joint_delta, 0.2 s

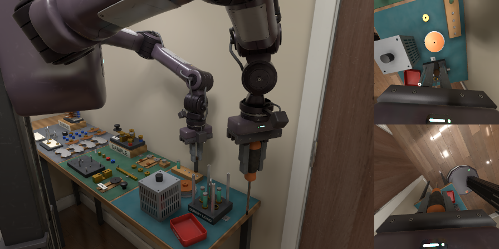R joints 116 53 -127 115 -69 7 -123, 431 -249 334, 0 0 -100, -100 -1 0, 29. L joints 74 30 -103 93 -69 -16 72, 434 112 178, 0 0 -100, 98 19 0, 15. Torso joints 944. Base. Camera 116 -721 647, 30 88 -36, 94 -33 -1

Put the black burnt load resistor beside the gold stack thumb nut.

R500500500500500500500471 L477564482515544483444485 B500500500
